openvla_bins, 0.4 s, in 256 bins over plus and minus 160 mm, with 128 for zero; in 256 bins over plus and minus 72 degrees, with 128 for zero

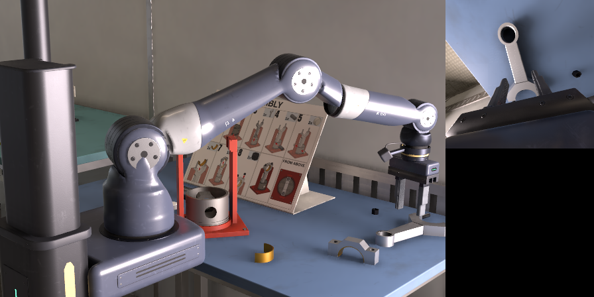R 448 140 1682, -2 97 24, -62 -20 76, 51. Base. Camera 624, 0 -97 -25

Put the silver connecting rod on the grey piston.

134 130 126 128 131 128 119 128 128 128
